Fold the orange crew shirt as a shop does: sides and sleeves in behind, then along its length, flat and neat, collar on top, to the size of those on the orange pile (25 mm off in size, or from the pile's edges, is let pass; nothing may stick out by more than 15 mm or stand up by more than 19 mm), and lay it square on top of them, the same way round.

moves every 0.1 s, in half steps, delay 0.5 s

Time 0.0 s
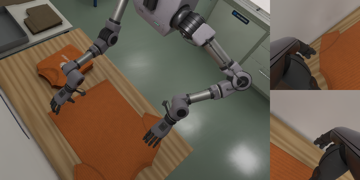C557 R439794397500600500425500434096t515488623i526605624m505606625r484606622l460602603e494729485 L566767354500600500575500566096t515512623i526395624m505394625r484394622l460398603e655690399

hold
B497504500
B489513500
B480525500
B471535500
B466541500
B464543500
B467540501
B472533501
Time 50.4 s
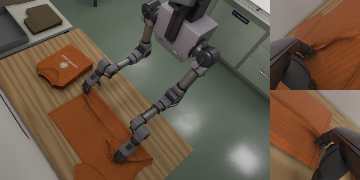C557 R474839462499600500425500434096t515488623i526606624m505606625r484607622l461601604e560786521 L533839347497600498575504566096t515512622i526394624m505394625r484393622l460398603e605781425

hold
hold
Rm500499501
hold
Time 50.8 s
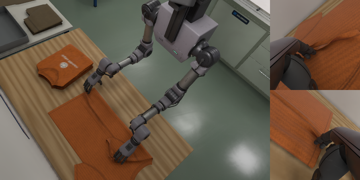C557 R475839463500600500425500434096t515488623i526606624m505606625r484607622l461601604e561786522 L533839347497600498575504566096t515512622i526394624m505394625r484393622l460398603e605781425

hold
Li500497499m500498500r500497499l500498499
Li501490496m500484496r498483493l499494496
Li501492496m500482494
Rm500499500 Li501493497m500483494r498484492l499495496
Li501493496m500489495r499489493l499495496
Lm500492497l499495496
Li501493496m500494498
Li501493496m500496499l499495496
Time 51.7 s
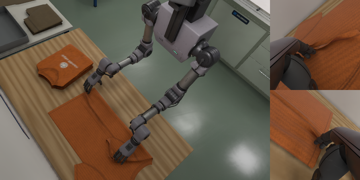C557 R475839463500600500425500434096t515488623i526606624m505606626r484607622l461601604e561786522 L533839347497600498575504566096t515512622i527389622m505385624r483383618l460395601e605781425

Li501493496m500496499l499495496
Li501493496m500496499l499495496
Li501493495l499495496
Li501494496l499495496
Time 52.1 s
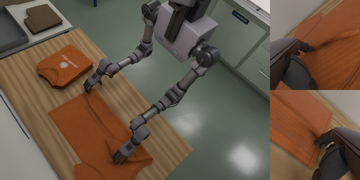C557 R475839463500600500425500434096t515488623i526606624m505606625r484607622l461601604e561786522 L533839347497600498575504566096t515513622i527385620m505371618r482370611l459393600e605781425

Rm500499500 Li501494495
Rm500499500 Li501494495
Rm500499500
Rm500500501 Li501495496
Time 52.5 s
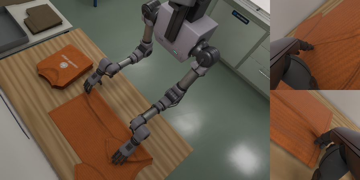C557 R475839463500600500425500434096t515488623i526606624m505606625r484607622l461601604e561786522 L533839347497600498575504566096t515512622i528378616m505364616r481369610l458389597e605781425

Rm500500501
Rm500500501
Rm500500499
hold
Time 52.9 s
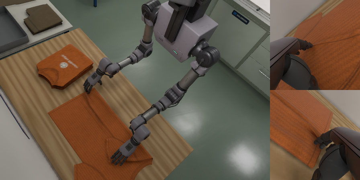C557 R475839463500600500425500434096t515488623i526606624m505606625r484607622l461601604e561786522 L533839347497600497575504566096t515512622i528373613m505363616r481369610l457385593e605781425

hold
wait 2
Rm500499501
hold
hold
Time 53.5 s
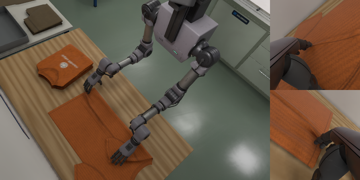C557 R475839463500600500425500434096t515488623i526606624m505606625r484607622l461601604e561786522 L533839347497600498575504566096t515512622i528371612m505363616r481369610l457385593e605781425

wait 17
Li500499499
hold
hold
Li500497498
hold
hold
Li500499499
hold
hold
hold
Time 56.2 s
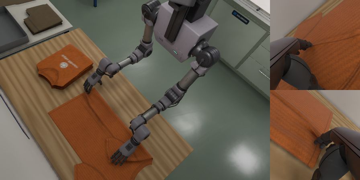C557 R475839463500600500425500434096t515488623i526606624m505606625r484607622l461601604e561786522 L533839347497600498575504566096t515512623i528371612m505363616r481369610l457385593e605781425

hold
hold
hold
hold
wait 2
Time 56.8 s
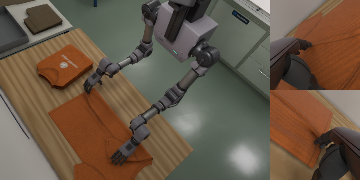C557 R475839463499600500425500434096t515488623i526606624m505606626r484607622l461601604e561786522 L533839347497600498575504566096t515512623i529371612m505363616r481369610l457385593e605781425

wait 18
Rm500500501
hold
hold
hold
Rm500500499
hold
hold
hold
hold
hold
hold
hold
hold
hold
hold
Rm500500501
hold
hold
hold
Rm500499500
hold
hold
hold
hold
R500500504
R500500506
R500502508
R498502510
R498502512
R498500512
R500500510
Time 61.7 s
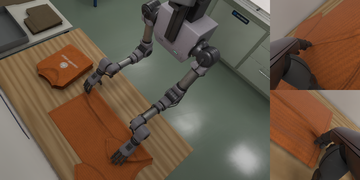C557 R475839463500600500425500434096t515488623i526606624m505607625r484607622l461601604e561786523 L533839347497600497575504566096t515512623i529371611m505363616r481369610l457385593e605781425

R500502506
R500502504
R500500502i500499500
hold
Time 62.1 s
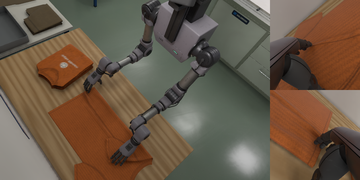C557 R475839465500600500425500434096t515488623i526606624m505607625r484607622l461601604e561786525 L533839347497600498575504566096t515512623i529371611m505363616r481369610l457385593e605781425

hold
Rm500498500
hold
hold
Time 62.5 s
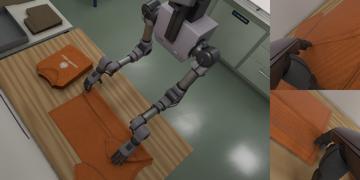C557 R475839467500600500425500434096t515488623i526606624m505607625r484607622l461601604e561786526 L533839347497600498575504566096t515512623i529371611m505363616r481369610l457385593e605781425

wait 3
Rm500500501
hold
hold
R500490500 L500488500
R500480500m500500499 L500474498502500498500
R500472500 L498466498
R500464500 L496458496
R500464500 L496456498502500498500
R500466498 L498458498
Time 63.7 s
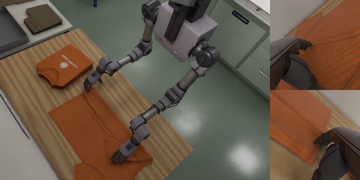C557 R475838467500600500425500434096t515488623i526605624m505606626r484607622l461601604e561786526 L533839347497600498575504566096t515512623i529371611m505363616r481369610l457385593e605781425

R498468498 L498462498502500498500
R500474500 L498470498
R500486500 L498484500502500498500
R500496500
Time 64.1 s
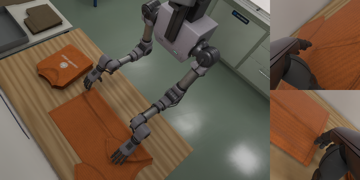C557 R475832467500600500425500434096t515488623i526605624m505606625r484607622l461601604e561786526 L533831347498600498575502566096t515512623i529371611m505363616r481369610l457385593e604781424

hold
hold
hold
hold
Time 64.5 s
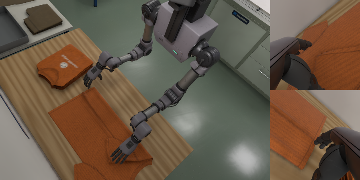C557 R475826467500600500425500434096t515488623i526605624m505606625r484607622l461601604e561786525 L532823347499600500575501566096t515512623i529371611m505363616r481369610l457385593e602780423

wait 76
R498500498t500508501i499493501m500497500r500497500l500498501 Lt500494502i498518511m500533510r503527512l503514510
R496500494t500512501i499489501m500493500r501494500l501495502 L498500498t500491502i497529514m500536509r503531512l504517512
R494500492t500514501i499487501m500490500r501491500l502493503 Lt500488502i497529512m500533506r503529509l504517511
R492502492t500512501i499489501m500489501r501490500l502493503 L498502496t500489500i498520504m500516500r501516502l502511506
R492502492t500511500i499489500m500489500r501489500l501494502 L498502496t500493499i499512500m500510500r501511500l502507503
R492500490t500511500i499489500m500489500r501489500l501493501 L496502496498500500500t500496499i499510500m500509500r501511500l501507503
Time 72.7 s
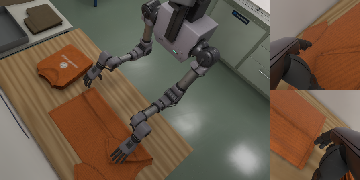C557 R475825467500600500425500434096t515488623i526605624m505606625r484607622l461601604e561786525 L532823347500600500575500566096t515512623i528371612m505364616r481370610l457385594e602780423

R492500488t500511500i499489500m500489500r501489500l502492500 L496502496t500495499i499510500m500510500r501511500l502508502
R490502488t500510500i499494500m500489500r501489500l502492499 Lt500492499i499511500m500511500r501511500l502509501
R490500488t500503500i500495500m500489500r501489500 L498502498t500490500i499511500m500511500r501511500l502510500
R490500488t500502500i500496500m500495500r500495500l500500499 L496504496500500502500t500489500i500505500m500511500r500505500l502509500
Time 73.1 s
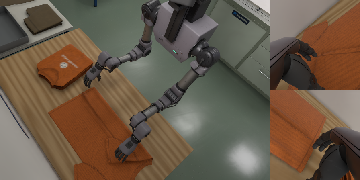C557 R474826465500600501425500434073t515504624i524590626m505594625r485596622l463590609e559786524 L532823346500600500575500566078t515497625i525405625m505404625r485404622l462405607e602780423

R490502488498500500500t500498500i500499500m500499500r500495500l500498500 L496504496t500496500i500505500m500505500r500505500l501505500
R490502488t501508499i500496499m500499499 L498502496t500497500i500504500m500504500r500503500l501504500
R490500488500500502500t500500501i500499500m500498500r500498500l500498500 L496502496t500501500i500501500m500500501
R490500488t500501500m500499500r500499500l500499500 L496502496t500492500i500503500m500503500
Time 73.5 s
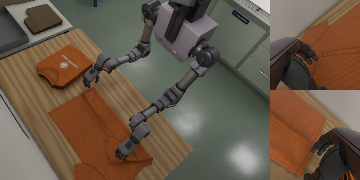C557 R471826462500600500425500434046t515517624i523578625m505579625r486580622l466577609e557786521 L531824345500600499575501566055t515489624i524420625m505418625r486420622l465418609e601780422

R490502488t500509499i500495500m500497500 L498502496t500499500i500501500m500501500l500501500
R490502490t500501500i500500501m500499500 L498502498t500499500i500501500
R490500490i500501500 L496502496t500501500
R492500490 L496502496
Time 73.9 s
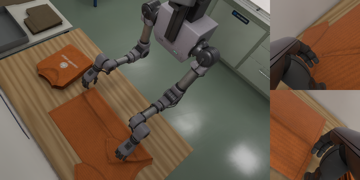C557 R469826459499600500425499434039t515520624i523574625m505576625r487575622l466576609e555786518 L530824345499600499575501566044t515483624i523425625m505424625r487425622l466424609e601779422

R492502490 L498502496
R492502492498500500500 L498502498
R494500492 L498502498
R496500494 L498502498498500502500
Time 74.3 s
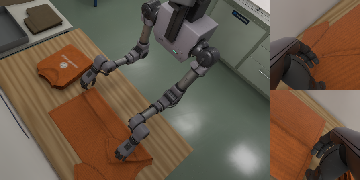C557 R467826457499600500425499434037t515522624i523573626m505574625r487575622l466576609e553786516 L529825344499600499575501566041t515481624i523426625m505426625r487425622l466425609e600779421

R498500496
L502500500500500500500
hold
hold
